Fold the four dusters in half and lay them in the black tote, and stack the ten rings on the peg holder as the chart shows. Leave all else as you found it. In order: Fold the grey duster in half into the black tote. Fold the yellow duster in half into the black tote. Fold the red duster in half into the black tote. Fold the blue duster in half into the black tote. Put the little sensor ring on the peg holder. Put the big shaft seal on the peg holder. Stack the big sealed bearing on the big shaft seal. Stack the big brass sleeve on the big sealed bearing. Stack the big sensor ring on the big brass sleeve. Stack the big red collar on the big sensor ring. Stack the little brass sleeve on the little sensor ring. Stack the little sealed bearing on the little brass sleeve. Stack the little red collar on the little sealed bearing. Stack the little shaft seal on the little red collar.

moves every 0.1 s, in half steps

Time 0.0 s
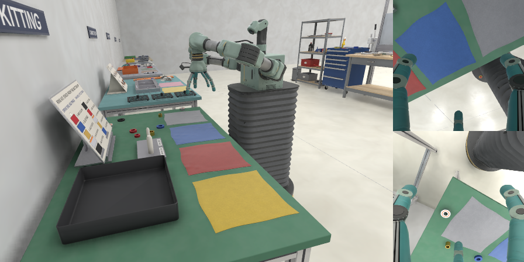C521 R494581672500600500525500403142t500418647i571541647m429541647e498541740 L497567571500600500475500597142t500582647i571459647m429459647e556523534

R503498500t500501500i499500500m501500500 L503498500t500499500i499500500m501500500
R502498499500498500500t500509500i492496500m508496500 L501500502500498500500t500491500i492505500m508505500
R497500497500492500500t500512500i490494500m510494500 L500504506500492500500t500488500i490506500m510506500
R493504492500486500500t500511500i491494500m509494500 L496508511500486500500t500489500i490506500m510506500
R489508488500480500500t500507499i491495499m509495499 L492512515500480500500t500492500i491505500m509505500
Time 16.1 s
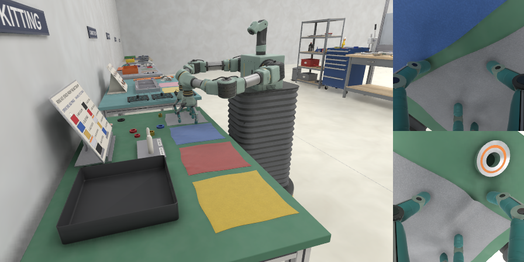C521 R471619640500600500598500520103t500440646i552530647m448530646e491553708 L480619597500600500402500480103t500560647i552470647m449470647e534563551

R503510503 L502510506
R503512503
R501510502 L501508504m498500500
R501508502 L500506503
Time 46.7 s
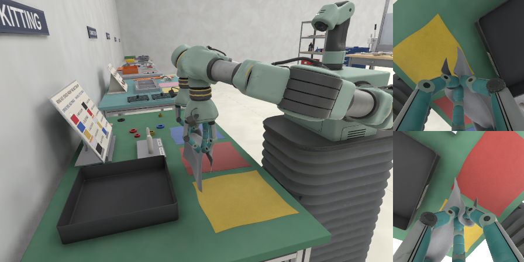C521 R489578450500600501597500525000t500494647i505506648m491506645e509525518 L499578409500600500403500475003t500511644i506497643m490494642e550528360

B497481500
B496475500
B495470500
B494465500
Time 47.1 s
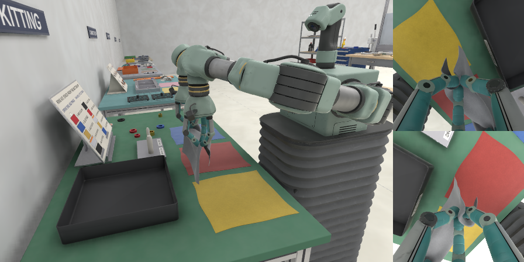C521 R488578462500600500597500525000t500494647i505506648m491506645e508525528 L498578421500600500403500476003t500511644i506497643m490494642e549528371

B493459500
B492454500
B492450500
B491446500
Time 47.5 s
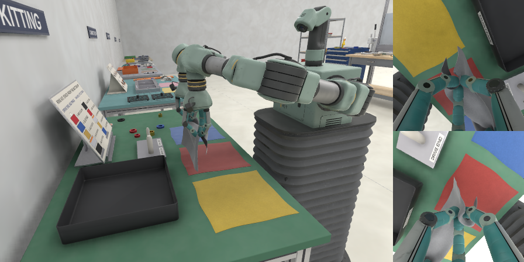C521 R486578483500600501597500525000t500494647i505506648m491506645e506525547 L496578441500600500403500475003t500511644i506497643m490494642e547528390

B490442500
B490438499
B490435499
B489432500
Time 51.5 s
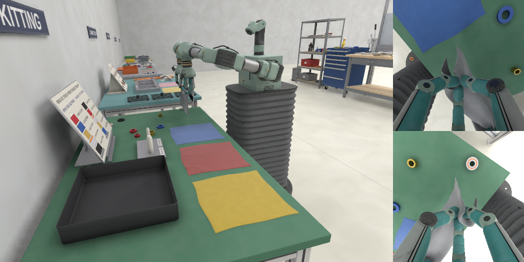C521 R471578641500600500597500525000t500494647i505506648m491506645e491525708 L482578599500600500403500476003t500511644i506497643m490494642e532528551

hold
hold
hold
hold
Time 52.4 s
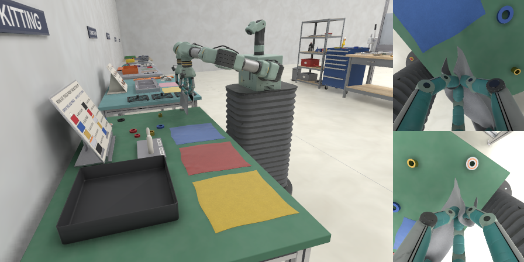C521 R471578641500600500597500525000t500494647i505506648m491506645e491525708 L482578599500600500403500476003t500511644i506497643m490494642e532528551

R514510507 L512510505
R519518510 L521518509
R526524512 L528524510
R534532515 L535532512
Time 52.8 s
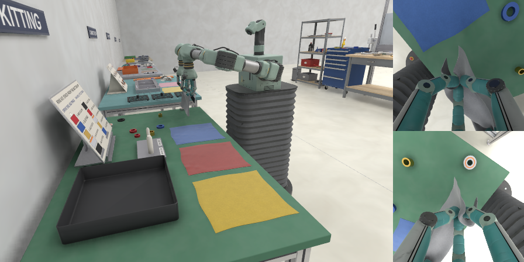C521 R474581642500600500597500525000t500494647i505506648m491506645e491527710 L484581600500600500403500476003t500511644i506497643m490494642e532530549

R539538517 L539538514
R534538515 L536540514500500497500
R527536513500502497500 L527536513
R516532510 L516532510502500496500
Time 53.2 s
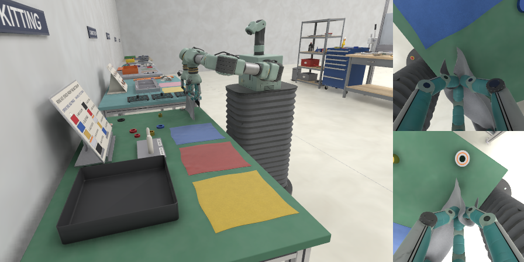C521 R480588645500600500597500524000t500494647i505506648m491506645e490532714 L490589603501600500403501476003t500511644i506497643m490494642e532535547

R508532506500500494500 L507530505502500496500
R496526501500500494500 L497526500500500494500
R487524498502500493500 L489524496500500494500
R483522496502500493500 L483520496500500494500
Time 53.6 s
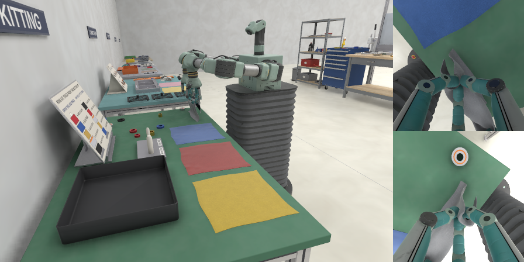C521 R480594645504600501597496524000t500494647i505506648m491506645e489536714 L490594603504600501403504476003t500511644i506497643m490494642e531539547

R483522496 L482522495502500493500m512507493
R482520495500500494500 L482522495502500493500
R480520496502500493500 L482522495502500493500
R480522496503500492500 L480520496502500493500
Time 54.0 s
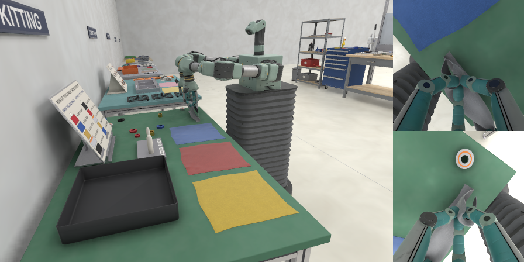C521 R476599644508600502597492524000t500494647i505506648m491506645e488539712 L486599602509600502403509476003t500511644i506497643m490494643e529541549

R479524494503500492500 L479522494502500493500
R479524494502500490500 L479524494503500492500
R478524496502500490500 L479524494502500490500
R478524496502500490500 L478524496504500489500
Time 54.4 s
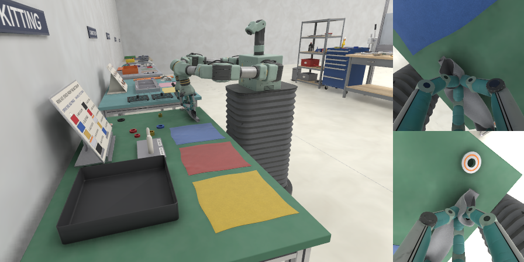C521 R472604643515599504596485524000t500494647i505506648m491506645e488542708 L482603601514599504404515476003t500511644i506497643m490494643e527544553

R478524496502500490500 L476524494502500490500
R479524494502500490500 L478524496502500490500
R479524494504500489500 L479524494502500490500
R478524493504500489500 L479524494504500489500
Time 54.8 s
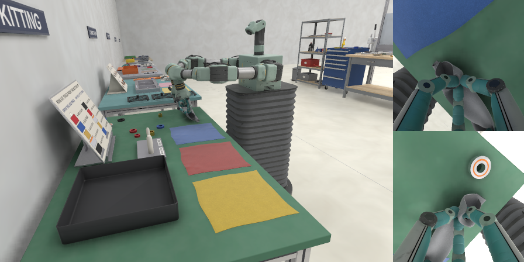C521 R467609642522597505595478523000t500493647i505506648m491505645e487545702 L478608600521598505405522476003t500511644i506497643m490494643e524546558

R476524494502500490500 L478524493504500489500
R479522494502500490500 L479522494502500490500
R480520496503500492500 L480520496501500492500
R482516497502500493500 L483516496501500492500
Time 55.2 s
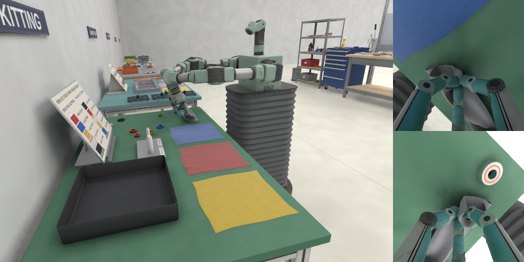C521 R463613641528596507593471523000t500493647i505506648m491505645e488548694 L473613599528596507407529477003t500511644i506497643m490494643e521549565

R487514498502500493500 L486514496502500493500
R490510498 L490508498502500496500
R493506498502500496500 L493504498500500497500
R496502498 L496502498
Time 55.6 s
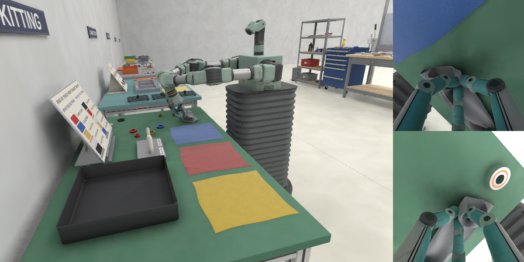C521 R460616640532594508592467523000t500493647i505506648m491505645e488550689 L471615598532594508408533477003t500511644i506497643m490494643e518551570

L499502498500500497500
R501500502
R501498502500500500500
hold
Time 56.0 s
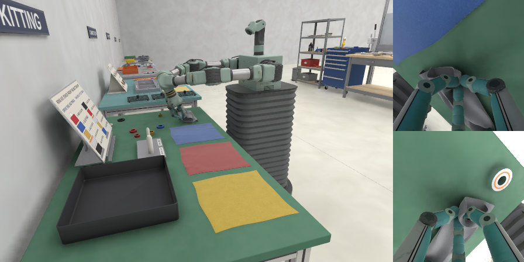C521 R459616640533594508591466523000t500493647i505506648m491505645e488550687 L470616598533594508409535477003t500511644i506497643m490494643e518551573

hold
hold
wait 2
R507498502 L506498500
hold
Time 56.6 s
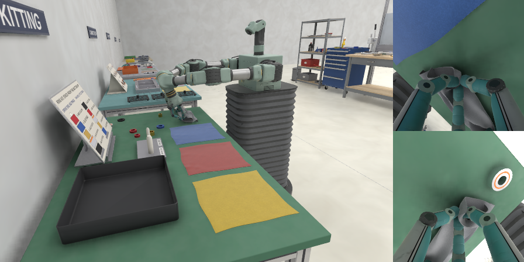C521 R460616640533594508591466523000t500493647i505506648m491505645e488550687 L470616598533594508409534477003t500511644i506497643m490494643e518551573

hold
hold
R504494502 L506494500
R503488503 L504488499
R501480502 L504480499500500503500
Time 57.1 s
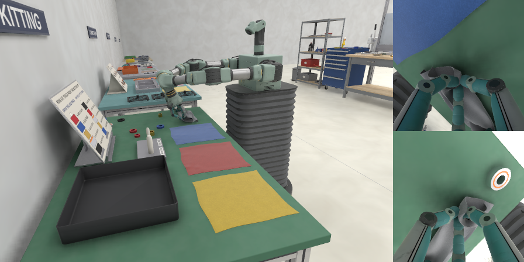C521 R459615640533594508591466523000t500493647i505506648m491505645e488550687 L470615598533594508409534477003t500511644i506497643m490494643e518551572

R501476502500500503500 L502476499498500504500
R502470499498500504500 L502470499500500506500
R500466500500500506500 L502464499500500506500
R500462500500500506500 L500462497500500506500
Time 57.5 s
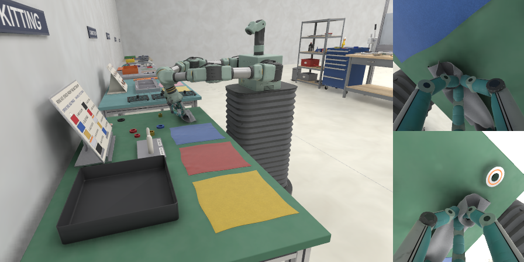C521 R459610640530595507592469523000t500493647i505506648m491505645e488546688 L469610598530595508408531477003t500511644i506497643m490494643e519548570

R500462500500500506500 L500462497498500504500
R500460500498500504500 L500462497498500504500
R498462501498500504500 L500462497497500505500
R496466501498500504500 L497466497498500507500
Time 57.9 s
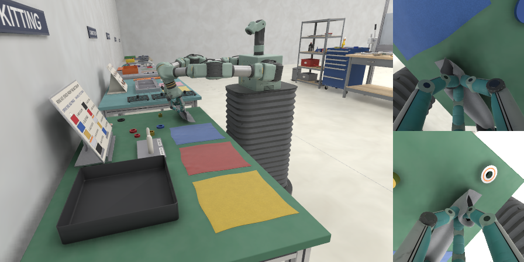C521 R458603640527596507593472523000t500493647i505506648m491505645e489542689 L468603597527596507407528477003t500511644i506497643m490494643e519543570

R493472498498500507500 L495472497498500507500
R487480498498500510500 L489480496499500508500
R483488496498500510500 L485486495498500510500
R479498497496500511500 L481498493496500511500
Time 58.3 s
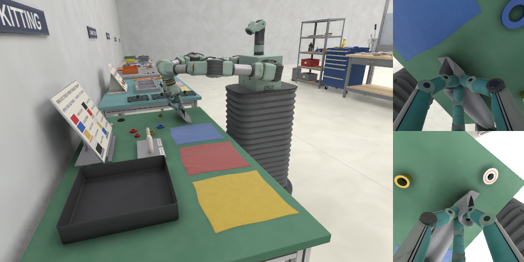C521 R454600639522597505595477523000t500494647i505506648m491505645e489539689 L465600596522597506405522477003t500511644i506497643m490494643e520540569

R479506494496500511500 L479506494496500511500
R479514494496500511500 L478514496496500511500
R479518494498500510500 L479518494496500511500
R480524496498500510500 L481524493496500511500
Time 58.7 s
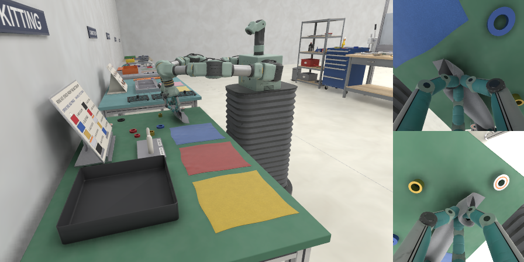C521 R449603638516599503596484524000t500494647i505506648m491505645e489541688 L460603595515599503404515476003t500511644i506497643m490494643e519542571

R483526496498500510500 L482526495498500510500
R483528496498500510500 L485528495499500508500
R485526498498500510500 L486528496499500508500
R487526498499500508500 L489526496498500510500
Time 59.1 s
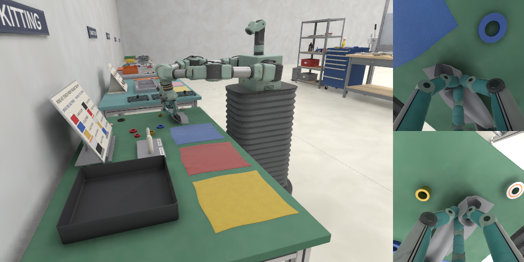C521 R446609637510599502597490524000t500494647i505506648m491506645e489545687 L456609594509600503403510476003t500511644i506497643m490494643e519546571

R489524499498500507500 L489526496
R490524498498500507500 L489522496498500507500
R492524499498500507500 L490522498498500507500
R492520499 L494520500
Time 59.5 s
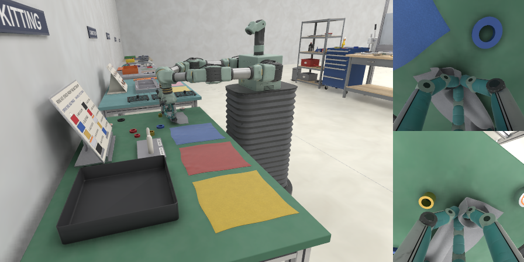C521 R443614636506600501597494524000t500494647i505506648m491506645e489548687 L453614593505600501403505476003t500511644i506497643m490494643e518549571

R494516500498500504500 L496516498498500504500
R497510500 L497510500
R500506500500500503500 L499506498500500503500
R501502502500500503500
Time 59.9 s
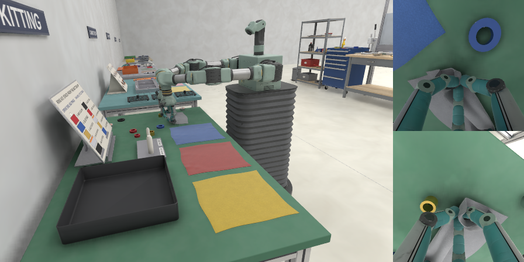C521 R442616636504600501597496524000t500494647i505506648m491506645e489550686 L452616593504600501403504476003t500511644i506497643m490494643e518551572

L504500499
hold
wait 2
Rt500513492i483487487m513492491 Lt500493496i489506493m508505495
Rt500491499i504499497m495502499 Lt500511502i507496501m492496502
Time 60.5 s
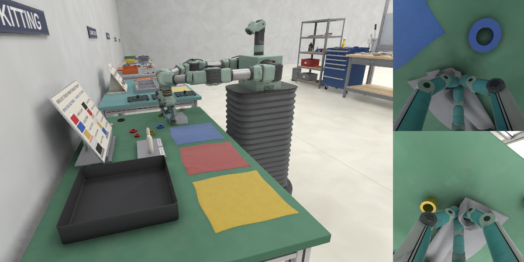C521 R442616636504600501597496524001t500493647i505506648m491505645e489550686 L452616593503600501403504476004t500511644i507497644m490494643e518551571

Rt500471501i528513500m474514502 L504496499t500530503i528483504m474485504
Rt500461500i535518499m467519502 Lt500535502i533480503m468482504
R504496502i531518500m472517502 Lt500526500i528483501
Rt500484499i517510499m486509500
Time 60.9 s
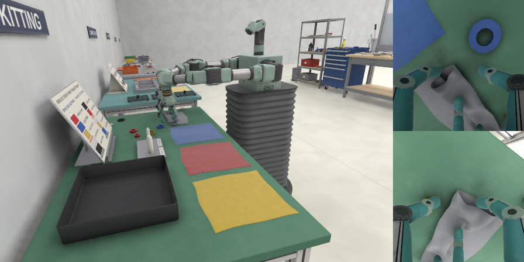C521 R441616636504600501597496524074t500455647i538522647m461523647e489550686 L452616593503600501403504476075t500547646i538478647m461478647e518551571

hold
Rt500497500i502501500 Lt500501500
Rm499500500 Li501500500
R504496505 L506496500
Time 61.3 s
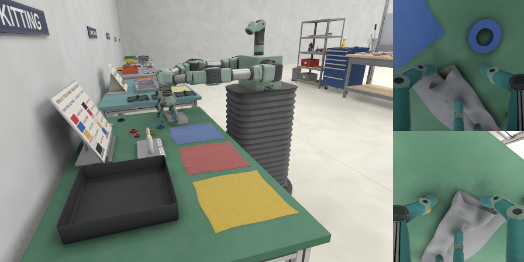C521 R441616636504600501597496524081t500451647i542525647m458524647e489550686 L452616593503600501403504476081t500549646i542476646m458476647e518551571

R502494506 L506494498
R504494507 L506494495
R504494507 L508492493
R504494507 L508492493
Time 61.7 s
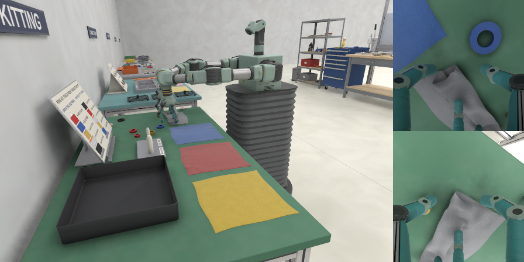C521 R441616637504600501597496524081t500451647i542525647m458524647e488549687 L453616592503600501403504476081t500549646i542476646m458476647e518551571

R504492507 L508492493
R504492507 L509494495
R505492509 L507492496
R505490509 L507490496
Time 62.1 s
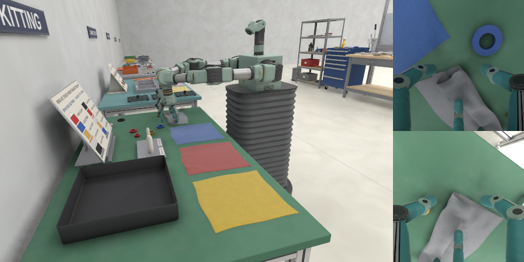C521 R441615638504600501597496524081t500451647i542525647m458524647e488549689 L453615591503600501403504476081t500549646i542476646m458476647e519550569

R505486509 L507486496498502501500
R505482509498498501500 L509482495
R507478508500498503500 L510478494500502503500
R508474509500498503500 L510476494500502503500
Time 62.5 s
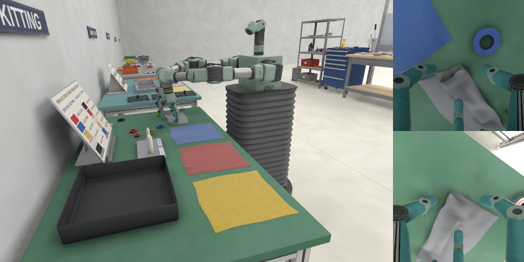C521 R442612639503600501597497525081t500451647i542525647m458524647e488547691 L454612589502600501403502477081t500549646i542476646m458476647e520548567

R508472509500498503500 L512474495500504503500
R506474510500496503500 L512472495
R509474508500494503500 L513472497500506503500
R512474508500490503500 L516476500500510503500
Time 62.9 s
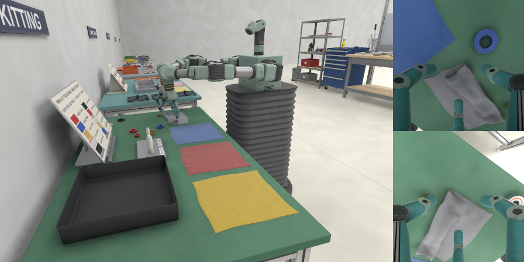C521 R443607641501600501596499528081t500451647i542525647m458524647e488544695 L456607589501600500402501480081t500549646i542476646m458476647e521545563

R518476505498486501500 L517478504500514503500
R521480503498480501500 L521478506498520501500
R528482499498474501500 L525480510498526501500
R533482498500468500500 L527484513500534500500
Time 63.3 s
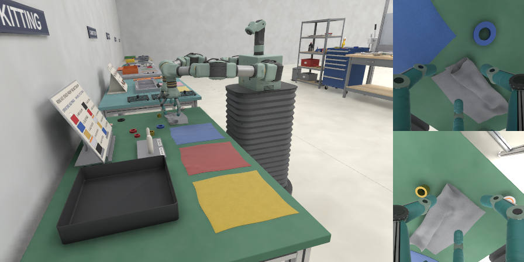C521 R446604641500600500591500541081t500451647i542525647m458524647e488541698 L459604590499600499400499494081t500549646i542476646m458476647e523542560

R534484497500464500500 L530486516500536500500e506498489
R536486495500462500500 L530484516500538500500e505498490
R536486495500460500500 L531486518500538500500
R536484495500460500500 L530484516502538499500
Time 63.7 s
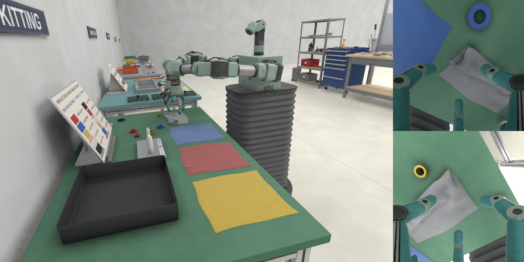C521 R452601640500600500578500562081t500451647i542525647m458524647e488538701 L464601593499600500402499519081t500549646i542476646m458476647e525540557

R537484497500462500500 L531486518502538499500
R537484497500462500500 L530486516500538500500
R534486497500462500500 L529488515500538500500
R529492496500464500500 L526490515500536500500
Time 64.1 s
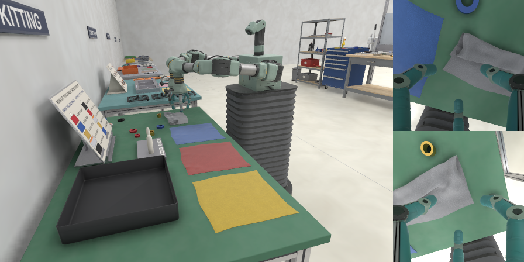C521 R459599639499600500561501579081t500451647i542525647m458524647e489535703 L469599596499600500409499542081t500549646i542476646m458476647e527538554

R526498496500466497500 L522496513500534500500
R521502497500468497500 L516502512499532498500
R517508496500470500500 L514510509499530498500
R513514497500472500500 L511514509500530500500
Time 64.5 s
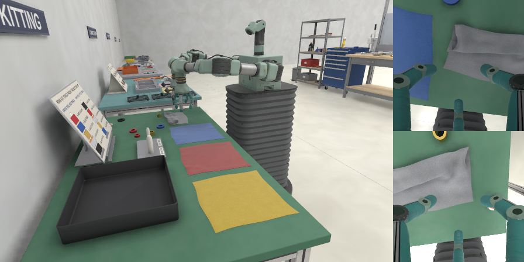C521 R462600638500600500543500590081t500451647i542525647m458524647e489535704 L472600598500600500420500560081t500549646i542476646m458476647e527537554

R509518498500474500500 L507518508500526500500
R509516498500478500500e496522495 L505516506502522499500
R506512498500482500500e496522495 L504512505500518500500
R504508499500488500500e498514494 L504508505500514500500
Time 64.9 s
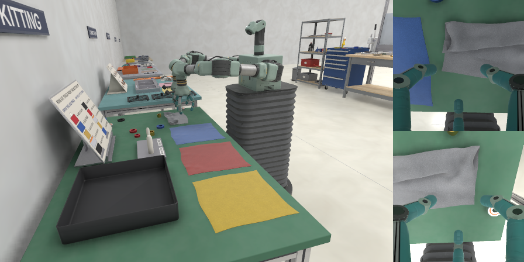C521 R463604638500600500530500595081t500451647i542525647m458524647e488538704 L472604599500600500429500571081t500549646i542476646m458476647e527539554

R503504500500492500500
hold
L503498500
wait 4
R502498499 L501498502
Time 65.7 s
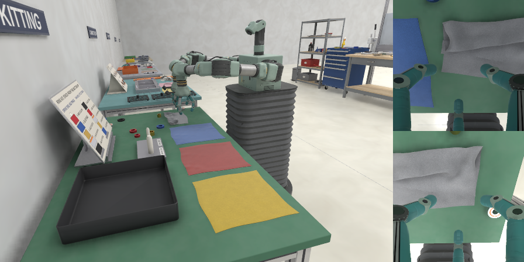C521 R463604638500600500528500596081t500451647i542525647m458524647e488538703 L473604599500600500431500572081t500549646i542476646m458476647e527539554

hold
hold
R501498502
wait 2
R506502500 L503500500
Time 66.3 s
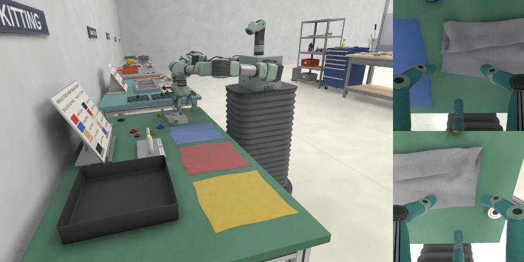C521 R463604638500600500528500596081t500451647i542525647m458524647e488538703 L472604599500600500431500572081t500549646i542476646m458476647e527539554

R508506501 L504506502
R511514501 L505514503
R514518501 L507520505
R518526500 L507526505500502500500
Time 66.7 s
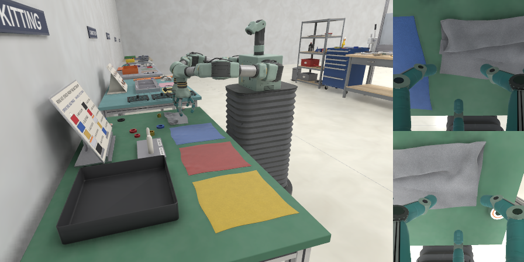C521 R464608638500600500528500596081t500451647i542525647m458524647e488540704 L473608600500600500431500572081t500549646i542476646m458476647e527541554

R521530500 L508530506
R521530500 L508530506
R518528500 L508528506
R514524501498500501500 L507524505
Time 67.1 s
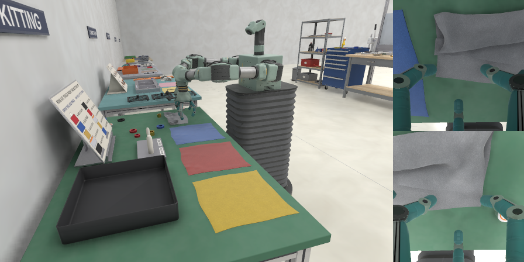C521 R468613637500600500528500596081t500451647i542525647m458524647e487543704 L474613600500600500431500573081t500549646i542476646m458476647e526545554

R511520501 L505518503
R508514501 L504514502
R504508499 L503510500
R503506500 L503506500
